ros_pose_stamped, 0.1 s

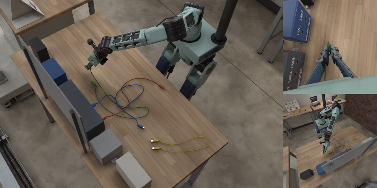R 579 -198 81, 21 -43 -88, -93 -37 -4, 9. Base. Camera 1011 785 1451, -34 -41 -85, -79 61 3
pose: {position: {x: 0.5790, y: -0.1982, z: 0.0807}, orientation: {x: 0.799, y: -0.547, z: 0.217, w: 0.121}}
gripper: {position: 0.0088}
base: {forward: 0.0000, left: 0.0000, turn_left: 0.000}

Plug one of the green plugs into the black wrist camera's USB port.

pose: {position: {x: 0.5845, y: -0.2279, z: 0.0889}, orientation: {x: 0.849, y: -0.450, z: 0.253, w: 0.111}}
gripper: {position: 0.0003}
